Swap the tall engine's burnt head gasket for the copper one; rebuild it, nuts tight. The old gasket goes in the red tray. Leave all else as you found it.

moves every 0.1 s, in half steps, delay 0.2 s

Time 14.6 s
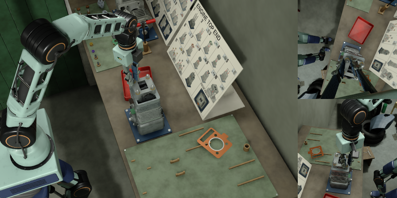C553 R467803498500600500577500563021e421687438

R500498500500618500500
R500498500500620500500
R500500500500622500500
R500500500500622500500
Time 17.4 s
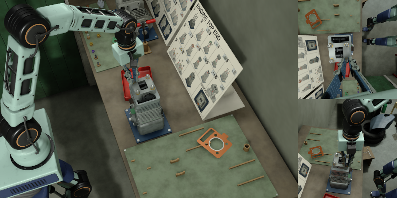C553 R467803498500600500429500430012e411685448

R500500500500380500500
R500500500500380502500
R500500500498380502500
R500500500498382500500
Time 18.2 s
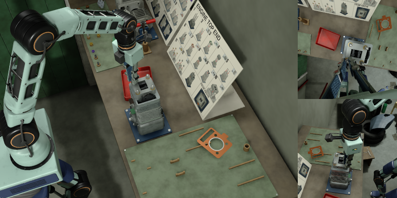C553 R467803498500600500584500446012e417686442

R500500502500382500500e521506480
R500500502500378502500
R500500502500378502500
R500500502498380500500
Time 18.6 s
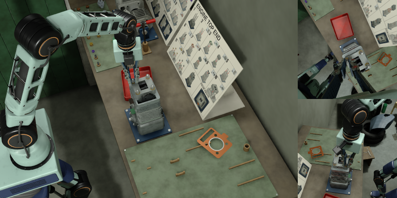C553 R467803498500600500595500532012e421687438

R500502500500380500500
R500502500500380502500
R500502500498380502500
R500502500498384502500
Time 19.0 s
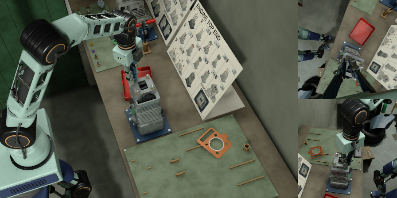C553 R467803498500600500533500594012e425688434

R500502500500398502500
R500502500500418500510
R500502500500452500509
hold
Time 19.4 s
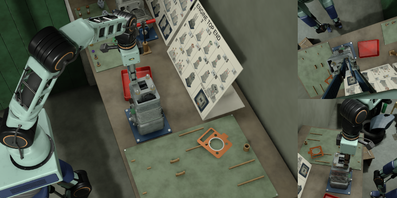C553 R467802498500600500459500591013e429690430

hold
hold
hold
R500500498500550500500
R498500500500600500500
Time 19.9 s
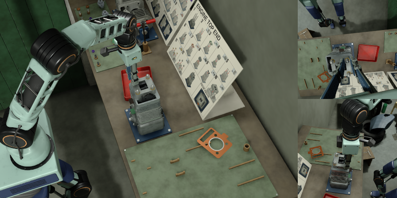C553 R467803498500600500453500588021e430691430

R498498502500620500500
R500498502502622498500
R500500500502618498500
R498500500500620500500
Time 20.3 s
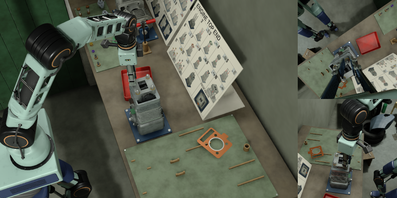C553 R467803498500600500520500598021e425688434

R500500500500620500500
R500500500500620500500
R500498500502620500500
R500498500502622498500
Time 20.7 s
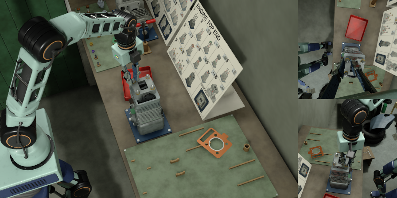C553 R467803498500600500589500546021e420687439

R500500500500620500500
R500500500500618500500
R500500500500618500500
R500500500500622500500
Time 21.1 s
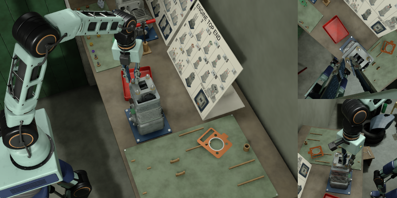C553 R467803498500600500591500459021e417686442

R500500502502622500500
R500500500502620498500
R500500500500620500500
R500500500500620500500
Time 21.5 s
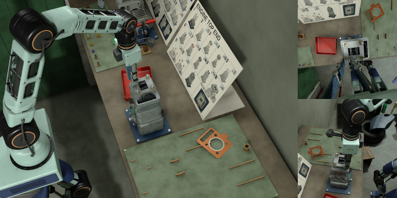C553 R467803498500600500524500403021e414685445

R500502500500620500500
R498500500500620500500
R500500500500620500500
R500500500502618498500
